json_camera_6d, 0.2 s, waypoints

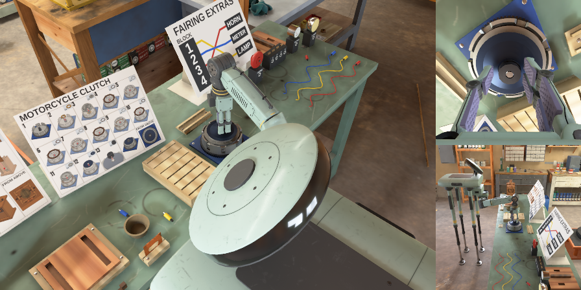R 15 -77 1346, 1 69 72, 29 69 -66, 46. Base. Camera 1837, -1 -70 -72
{"arm": {"position": [0.015, -0.077, 1.346], "rotation": [0.957, -0.218, 0.192, 0.290, 0.689, -0.665], "gripper": 0.046}, "base": [0.000, 0.000, 0.000]}

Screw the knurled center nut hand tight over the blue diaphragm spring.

{"arm": {"position": [0.014, -0.076, 1.346], "rotation": [0.677, -0.541, 0.499, 0.735, 0.481, -0.477], "gripper": 0.046}, "base": [0.000, 0.000, 0.000]}
